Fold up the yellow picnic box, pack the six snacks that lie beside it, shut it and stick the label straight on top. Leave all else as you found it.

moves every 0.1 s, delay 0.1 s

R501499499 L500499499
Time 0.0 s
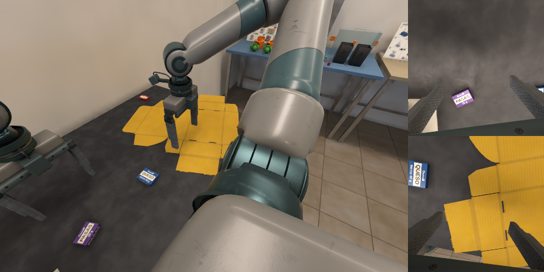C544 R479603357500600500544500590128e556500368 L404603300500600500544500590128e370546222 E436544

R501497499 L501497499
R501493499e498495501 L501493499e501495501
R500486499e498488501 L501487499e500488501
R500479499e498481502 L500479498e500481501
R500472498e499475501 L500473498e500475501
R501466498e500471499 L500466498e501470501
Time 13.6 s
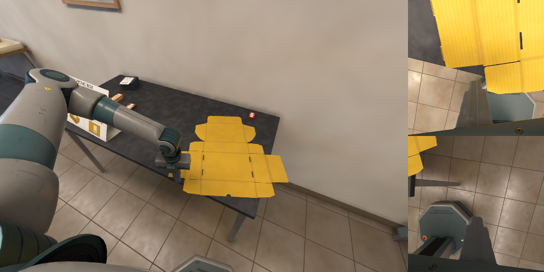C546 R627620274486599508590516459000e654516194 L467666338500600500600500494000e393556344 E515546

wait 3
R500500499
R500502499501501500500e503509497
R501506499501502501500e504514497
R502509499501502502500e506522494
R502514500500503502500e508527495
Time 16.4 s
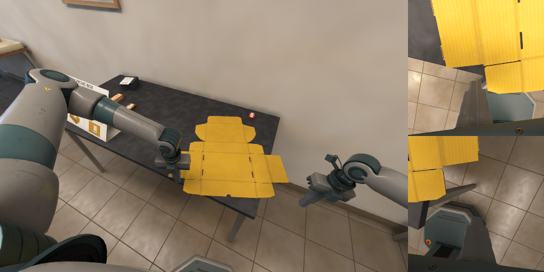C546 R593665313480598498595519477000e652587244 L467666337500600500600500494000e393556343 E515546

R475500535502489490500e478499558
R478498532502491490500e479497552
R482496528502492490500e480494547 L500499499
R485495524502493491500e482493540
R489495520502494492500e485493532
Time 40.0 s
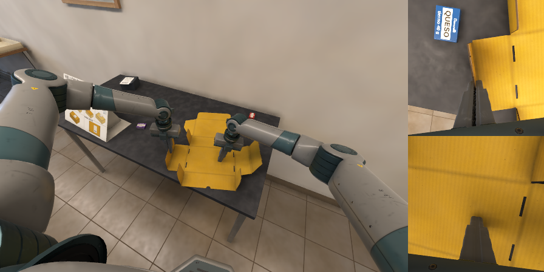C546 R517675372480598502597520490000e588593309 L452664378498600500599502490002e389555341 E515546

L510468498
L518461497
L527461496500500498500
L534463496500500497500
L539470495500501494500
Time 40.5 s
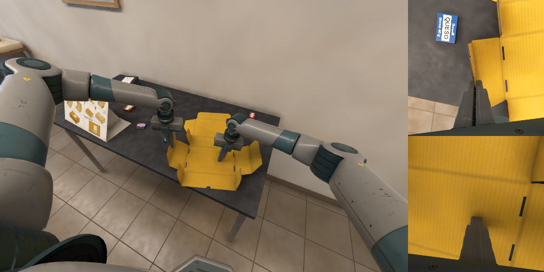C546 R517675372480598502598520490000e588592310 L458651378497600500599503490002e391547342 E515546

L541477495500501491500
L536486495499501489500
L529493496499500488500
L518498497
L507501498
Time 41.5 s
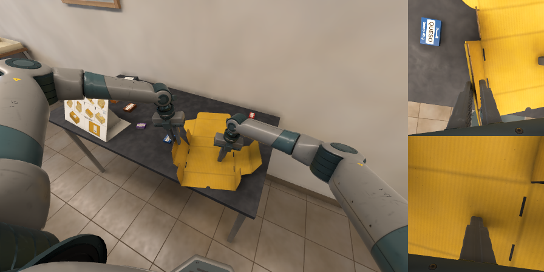C546 R517675372480598502597520490000e588592310 L460649377510599499599489490030e385549339 E515546

R510451497500500495520 L482488501502500511510
R520426496500500491500 L495469500501500511500
R528419494499500490500e515449511 L502461498
R523438495499500492500e511458508 L503469497
R514463496499500495500e505474505 L502482498
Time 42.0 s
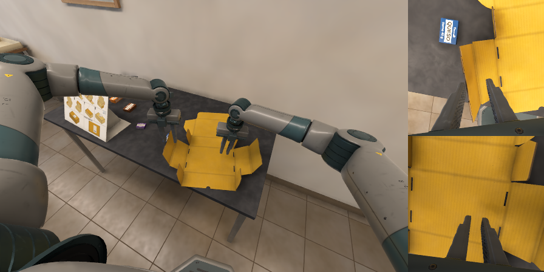C547 R523652371489599502599511490020e593577312 L456641377500600500600500490040e385544339 E515546

Re499490503
R502495499
R502498499
hold
hold
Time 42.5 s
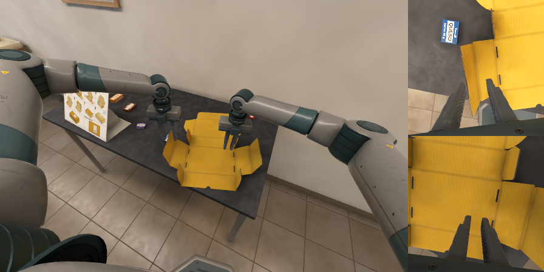C547 R525649370491600501599509490020e594575312 L456639377500600500600500490040e386543338 E515546

hold
hold
R501498480505500498507 L510498517
R502496460510500496513 L520497536e532502517
R504494441515501494500 L530496552501500500500e548503524
R506493432517501494507 L534496560501500500503e555506525
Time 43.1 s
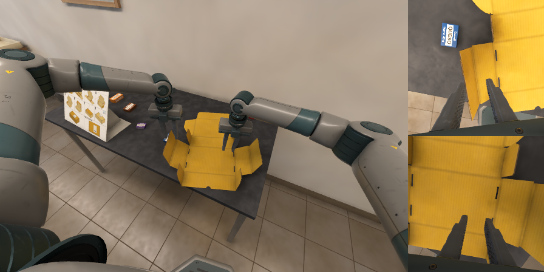C547 R526648364494600507599506491033e601574310 L460639384500600499600500490040e394543342 E515546

R507495429519501494500 L535503561500500499500e560516525
R509497430520501496506 L533512560497500497503e564524523
R517506441521501500500 L528526553495500495500
R526515455522502505500 L523536544493501493500
R530519468521502507500 L517537533493501493500
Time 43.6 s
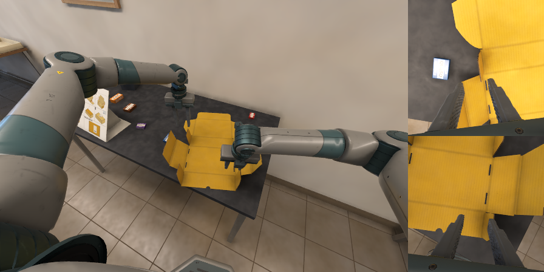C547 R529648339500594534599503490046e615579300 L472643407503600495599496490046e416552351 E515546

R522514480514501506500 L511527519495500495500
hold
R503501495 L501504502500500499500
hold
hold
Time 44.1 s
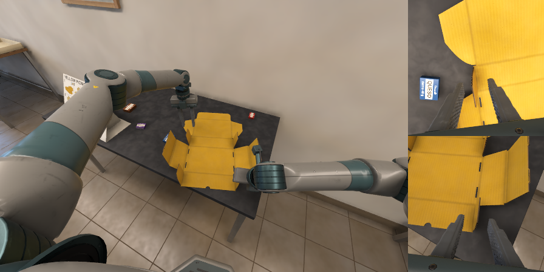C547 R535652333495587548599511490046e622585292 L475652414508599489599490490046e425560352 E515546

hold
R499511506503500499500 L500513497
R497522513506501498500 L500526496
R496530517508501498500 L501535495
R497528518508501497490e489521500 L501534496500500500490
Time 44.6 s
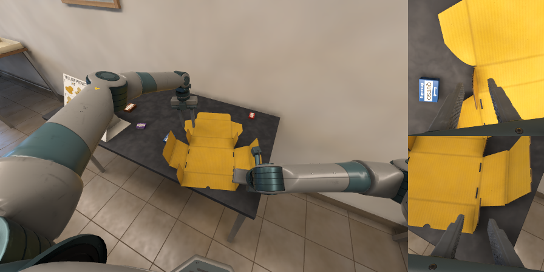C546 R535656335496586551599510490046e620590292 L475657414508599489599490490046e426564352 E515546

R497521513506500494500e484513507 L501524496500500499500
R496511508503500492460 L500514497500500497460
R496505503501500492464 L500505498501500497464
hold
hold
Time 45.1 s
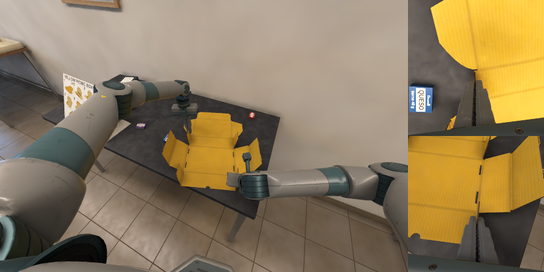C547 R534663340503583556599502490002e614593295 L475664413511599489599488490002e426569352 E515546

R500500501499500500500 L499501498501500500500
R501499505491500501500e502499499 L499499496507500500500e483491499
R501497509483500502500e501498500 L499496493514500499500e464481496
R502496512475500503500e499499501 L498494490519500498500
R502496514471501503500e493504503 L498492488523500499500
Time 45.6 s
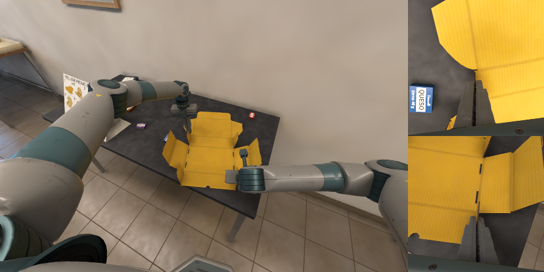C546 R534662342504589546600501491002e614592296 L475663413511599497599489489002e417564351 E515546

R502498516468501504500e485506508 L499492485526499500500
R502499517466501504500e477502515 L500491482528499502500
R502499517466502504500e472491522 L502491479529499502500e477477494
R502502519470502504500e469488524 L502493478529499502500e484489495
R502505520476502503500e467489523 L503495477528498502500
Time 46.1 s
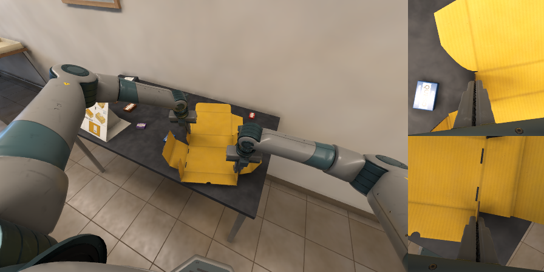C546 R535660348500600503600501491002e606590302 L475659408508593535599496489002e404553348 E515546

R502508522481502502500 L503497476528497502500
R502512524485502501500 L503498475528497502500
R502519528490502501500 L503501474530498501500
R503527530 L502503473532500498500e502548495
R503533527500502499500 L501505474532503496500e497554490
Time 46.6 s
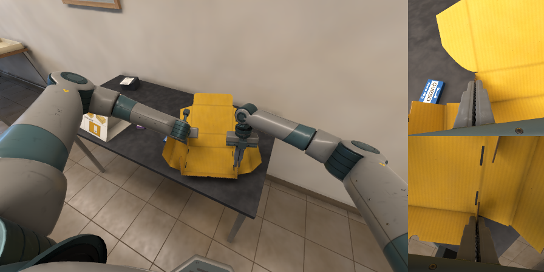C546 R535662357497597474600501490003e592588310 L475656401502569572600503494002e403565347 E515546

R502535522 L499507476528505494500e493554486
R501531514 L498509479521508494500e482547481
R501526508 L497512481513510495500e474536479
R500519503 L496515482506512497500e473524480
L496517481501511500500e474517482
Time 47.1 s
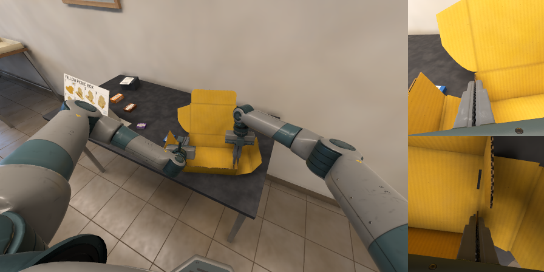C546 R536671364497597474599500490002e584590312 L474657393513538592599499487002e396583340 E515546

L497519483498508502500e481515485
L499518485e488514489
Le495509494
R500508497502501500517
R500507497
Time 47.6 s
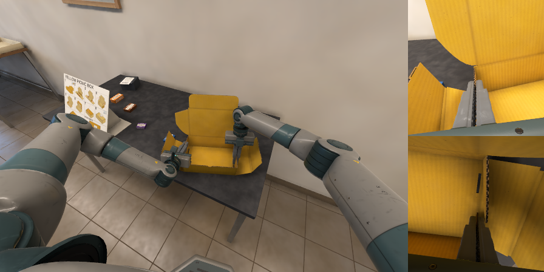C546 R536671365497597475599500489003e584591312 L473660388520536591598499479003e391587336 E515546

hold
hold
R501494501
R502473506500500500500
R502448512500500500504
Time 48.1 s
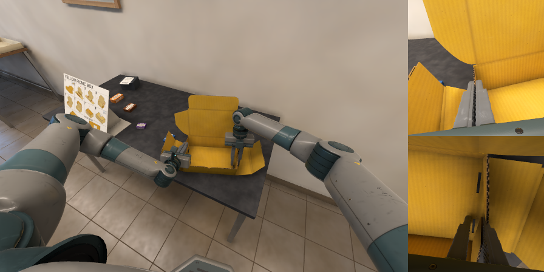C546 R536673364497597476599500489019e585591311 L473660388520537591598499479002e391587335 E515546

R503427517e500458515
R505420519501500500500
R520428519507500500500
R538442517514500500500
R561464515522500500500
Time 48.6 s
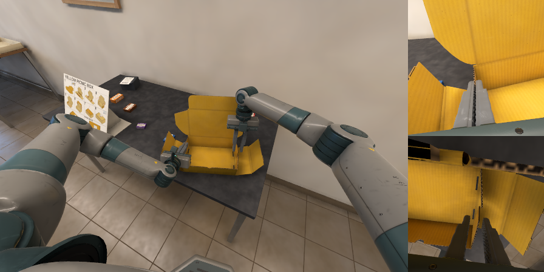C546 R539646371498598480599500489023e592575314 L473660388520537591598499479002e391587335 E515546

R575482512528500501497
R584494510532500501500e592501445
R584501509533500501500
R573516510530500502500
R558536511525501504500
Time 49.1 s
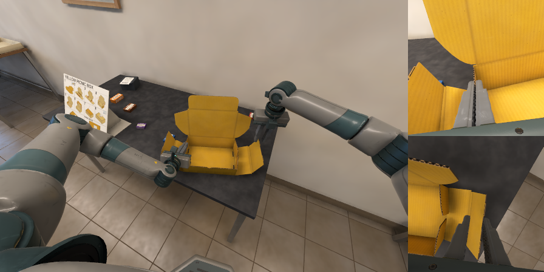C546 R568640376497598519599505489021e625576294 L472660388519537591598500479002e390587335 E515546

R538557513518501505500
R522568513511501506500
R510555509506500504500
hold
R501513501
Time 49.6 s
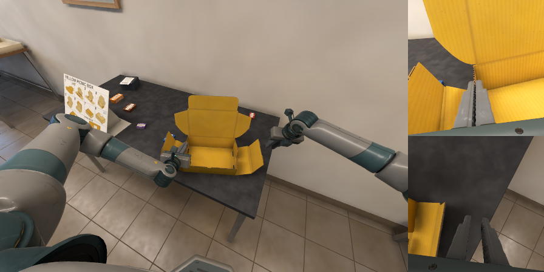C546 R581661381491592538599513490020e630589283 L472660388519537591598500479002e390587335 E515546

R500504500
hold
hold
hold
hold
R482498505500499506500
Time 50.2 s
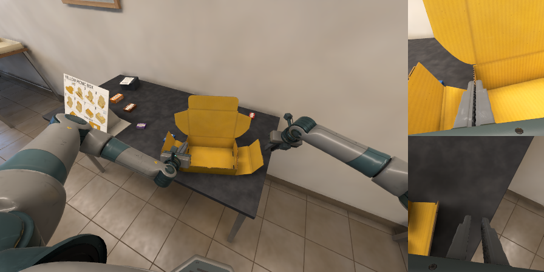C546 R581663381491592539599514490020e630590283 L472660388519537591598500479002e390587336 E515546

R466496509501499512521e490505508
R457493510501499516500
R457489508502499516540
R458486505502499516525
R455484504502500516513
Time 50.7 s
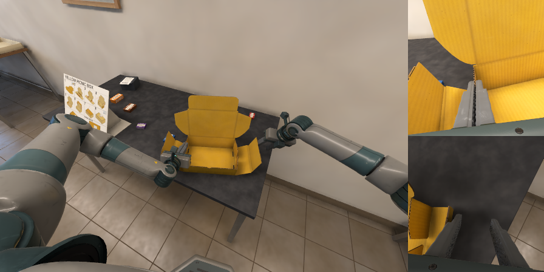C546 R569661384476589539595529492066e627592284 L472661388519537591598500479002e390587336 E515546

R447485504501500517500
R438487505502500518500
R429489507503501516500e476517512
R426491507505502512474e472517515
R438500506506503501500
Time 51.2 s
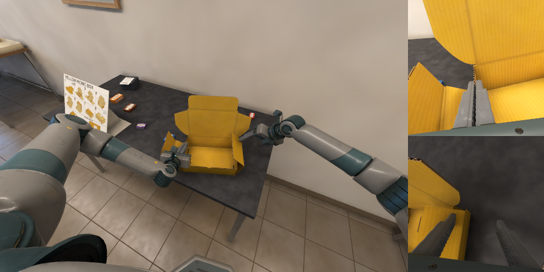C546 R547656386458580542586550492077e620598288 L472661388519537591598500479002e390587336 E515546

R457511503508504489484
R477520501511506477500
R489523500515506469496
R499523500519506464500
R505522500521506464486
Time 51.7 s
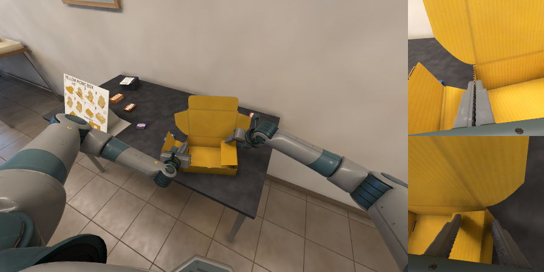C546 R533660388478580555595531493054e609603294 L472661388519537591598500479002e390587336 E515546

R510521500521504469500
R513523499518502475490
R517529499513501483490e491519492 L502507498
R519534500507501490490
R519535500501501494490
